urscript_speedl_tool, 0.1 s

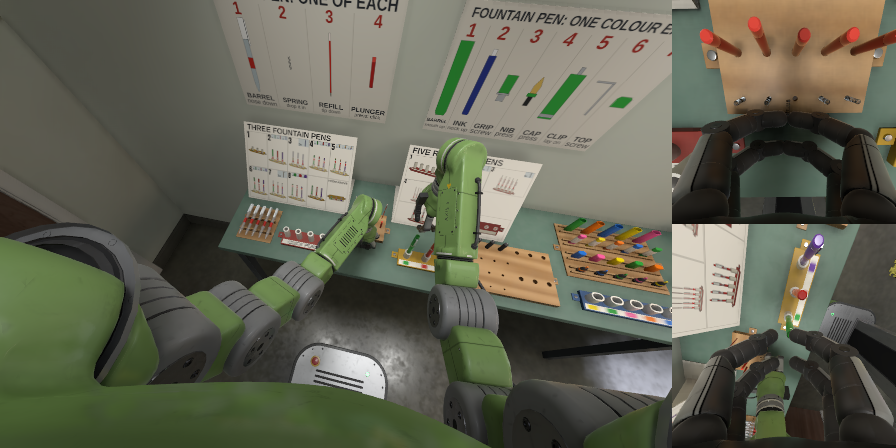R 261 633 389, 0 100 0, 5 0 -100, 11, tips 18 -14 147, 18 14 146, -18 13 146, -18 -14 146. L 92 847 432, 3 99 10, 97 0 -25, 0, tips 18 11 130, 18 -5 129, -18 -6 130, -18 6 130. Base. Camera 842, 0 86 52, 100 0 0

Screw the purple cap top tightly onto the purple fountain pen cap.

speedl(in_tool([0.000, 0.000, 0.000, 0.00, 0.00, 0.00]), a=5) # right
rq_move(232) # right
set_thumb([0.000, 0.000, 0.000]) # right
set_index([0.000, 0.000, 0.000]) # right
set_middle([0.000, 0.000, 0.000]) # right
set_ring([0.000, 0.000, 0.000]) # right
speedl(in_tool([-0.002, 0.000, -0.030, 0.00, 0.00, 0.00]), a=5) # left
rq_move(255) # left
set_thumb([0.000, -0.014, -0.007]) # left
set_index([0.000, 0.016, -0.007]) # left
set_middle([0.000, 0.013, -0.001]) # left
set_ring([0.000, 0.000, 0.000]) # left
set_base([0.000, 0.000, 0.00])
